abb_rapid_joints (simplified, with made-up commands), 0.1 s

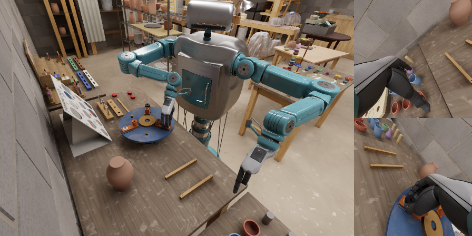R joints 91 15 -100 125 41 -88 97, 389 23 120, 0 0 -100, 96 29 0, 22, tips 16 27 124, 24 64 125, 7 65 125. L joints 17 88 -11 109 73 -54 24, 477 461 174, 0 0 -100, -100 0 0, 72, tips 15 12 123, 16 -106 124, 6 -44 74. Torso joints 290. Base. Camera 910 510 706, -61 -50 -61, -65 76 3
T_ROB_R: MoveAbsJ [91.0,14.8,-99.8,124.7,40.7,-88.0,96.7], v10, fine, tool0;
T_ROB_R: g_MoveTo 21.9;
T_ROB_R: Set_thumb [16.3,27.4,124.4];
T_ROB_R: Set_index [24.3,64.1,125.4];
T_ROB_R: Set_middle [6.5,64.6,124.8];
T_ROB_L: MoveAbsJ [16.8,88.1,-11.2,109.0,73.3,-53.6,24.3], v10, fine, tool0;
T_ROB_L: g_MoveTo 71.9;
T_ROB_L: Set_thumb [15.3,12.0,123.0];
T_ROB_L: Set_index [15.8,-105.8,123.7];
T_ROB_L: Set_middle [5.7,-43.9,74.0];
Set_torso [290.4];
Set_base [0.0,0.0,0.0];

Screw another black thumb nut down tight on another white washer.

T_ROB_R: MoveAbsJ [91.2,14.9,-99.5,125.1,41.2,-88.3,96.7], v20, fine, tool0;
T_ROB_R: g_MoveTo 7.5;
T_ROB_R: Set_thumb [17.4,40.6,121.2];
T_ROB_R: Set_index [23.0,56.9,123.5];
T_ROB_R: Set_middle [6.3,58.0,122.4];
T_ROB_L: MoveAbsJ [16.7,88.3,-11.2,109.0,73.3,-53.4,24.4], v10, fine, tool0;
T_ROB_L: g_MoveTo 71.8;
T_ROB_L: Set_thumb [15.6,11.5,123.5];
T_ROB_L: Set_index [15.8,-105.0,124.0];
T_ROB_L: Set_middle [6.0,-43.8,74.5];
